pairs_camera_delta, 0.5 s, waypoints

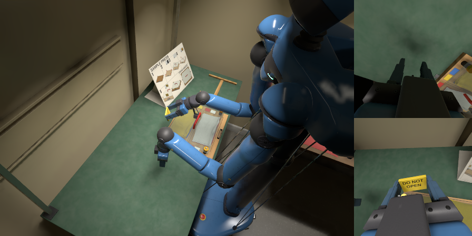R -47 -33 1230, -83 33 46, 10 -71 70, 69. L -72 221 1102, -10 65 76, 11 -75 66, 43. Base. Camera 1069, 9 -65 -75

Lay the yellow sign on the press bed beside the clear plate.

R: position x=+69 y=+55 z=-37 rotation rx=+4.8 ry=-20.8 rz=+12.8 grip=-22 | L: position x=+0 y=+0 z=+0 | base forward=-1 left=+0 turn_left=-0.1
